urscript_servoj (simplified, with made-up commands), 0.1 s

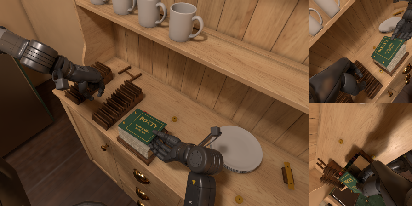R joints 49 32 -34 96 -89 84 -57, 479 -45 139, -12 99 -6, 15 -4 -99, 0, tips 14 38 124, 20 54 125, 4 52 125, -13 50 122, -28 51 109. L joints 110 59 -85 134 76 -84 69, 384 178 216, 1 0 -100, -99 13 -1, 5, tips 15 -32 124, 15 -62 125, 6 -43 74, -10 -40 66, -22 -39 59. Torso joints 302. Base. Camera 219 -300 726, 45 47 -76, 75 -66 3
right: servoj([0.8625, 0.5530, -0.5952, 1.6683, -1.5447, 1.4681, -0.9893])
right: rq_move(255)
right: set_thumb([0.014, 0.038, 0.124])
right: set_index([0.020, 0.054, 0.125])
right: set_middle([0.004, 0.052, 0.125])
right: set_ring([-0.013, 0.050, 0.122])
right: set_little([-0.028, 0.051, 0.109])
left: servoj([1.9163, 1.0307, -1.4781, 2.3442, 1.3310, -1.4720, 1.1995])
left: rq_move(242)
left: set_thumb([0.015, -0.032, 0.124])
left: set_index([0.015, -0.062, 0.125])
left: set_middle([0.006, -0.043, 0.074])
left: set_ring([-0.010, -0.040, 0.066])
left: set_little([-0.022, -0.039, 0.059])
set_torso([0.302])
set_base([0.000, 0.000, 0.0000])

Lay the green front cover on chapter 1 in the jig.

right: servoj([0.8698, 0.5531, -0.6007, 1.6722, -1.5524, 1.4709, -0.9836])
right: set_thumb([0.014, 0.041, 0.123])
right: set_index([0.020, 0.052, 0.124])
right: set_middle([0.004, 0.051, 0.124])
right: set_ring([-0.013, 0.049, 0.122])
left: rq_move(243)
left: set_index([0.015, -0.061, 0.125])
left: set_middle([0.006, -0.043, 0.073])
left: set_little([-0.021, -0.039, 0.059])
set_base([0.000, 0.000, 0.0001])
